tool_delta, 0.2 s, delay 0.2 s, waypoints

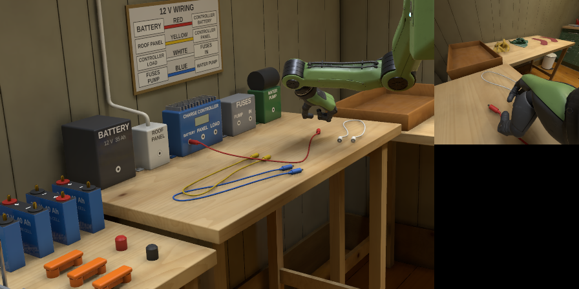R 283 472 1923, -12 85 52, 99 8 9, 13, tips 18 27 107, 17 67 108, 6 44 74, -10 41 66. Base. Camera 530, -2 27 96, 100 6 0

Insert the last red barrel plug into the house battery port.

R516504519481490521499t500500500m500500500r500500500 B499500500
